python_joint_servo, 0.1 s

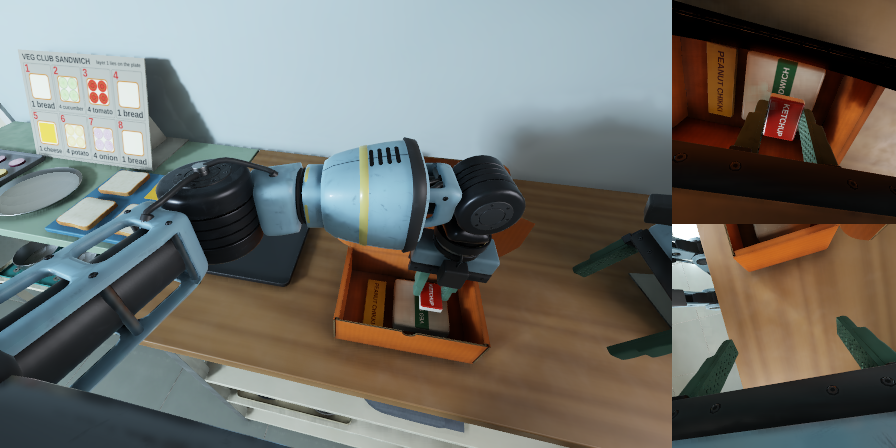R joints 114 72 -86 116 107 -80 -46, 430 -294 149, 1 35 -94, 100 -1 1, 110. L joints 105 -4 -86 78 81 -95 82, 458 -90 75, 0 4 -100, 2 -100 -4, 35. Torso joints 439. Base. Camera 175 17 493, 69 14 -71, 20 -98 0
right.servo_j([1.995, 1.248, -1.508, 2.017, 1.862, -1.391, -0.801])
right.gripper.move(0.110)
left.servo_j([1.836, -0.061, -1.500, 1.363, 1.417, -1.655, 1.433])
left.gripper.move(0.035)
torso.move(0.439)
base.move(0.000, 0.000, 0.000)

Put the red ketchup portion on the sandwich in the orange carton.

left.servo_j([1.797, -0.061, -1.524, 1.355, 1.382, -1.622, 1.426])
left.gripper.move(0.032)
